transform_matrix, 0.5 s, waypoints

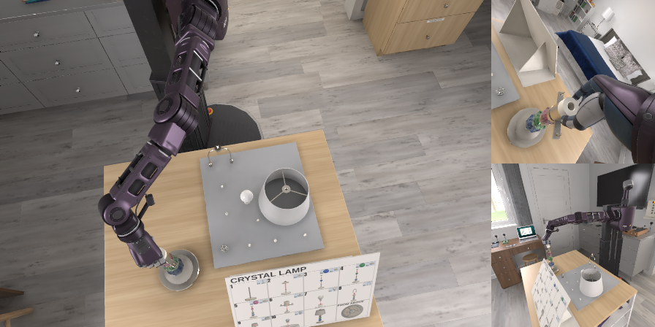R 43 -773 282, 0 0 -100, 68 -74 0, 17, tips 13 18 105, 13 60 106, 6 37 62, -8 34 55, -18 33 50. Base. Camera 324 -924 1248, -8 42 -91, 99 12 -3
matrix: 0.737 0.676 0.000 0.043 0.676 -0.737 -0.002 -0.773 -0.001 0.002 -1.000 0.282; gripper: 0.017; thumb: 0.013 0.018 0.105; index: 0.013 0.060 0.106; middle: 0.006 0.037 0.062; ring: -0.008 0.034 0.055; little: -0.018 0.033 0.050
base: 0.000 0.000 0.000

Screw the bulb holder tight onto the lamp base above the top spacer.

matrix: 0.997 -0.080 0.000 0.044 -0.080 -0.997 0.006 -0.772 0.000 -0.006 -1.000 0.282; gripper: 0.000; thumb: 0.014 0.037 0.099; index: 0.015 0.039 0.099; middle: 0.006 0.037 0.057; ring: -0.008 0.034 0.051; little: -0.017 0.033 0.046
